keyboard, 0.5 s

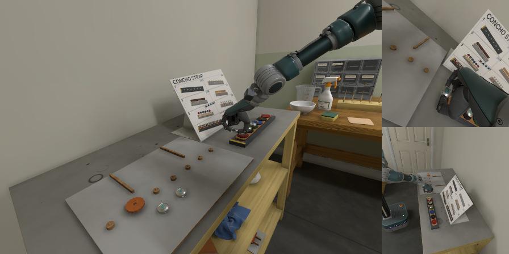R 143 284 608, 0 100 -1, -76 0 65, 14, tips 17 27 107, 18 66 108, 6 45 62, -10 42 56, -22 42 51. Base. Camera 352, -3 37 93, 100 9 0

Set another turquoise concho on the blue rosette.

> d69 r1 w83 x14
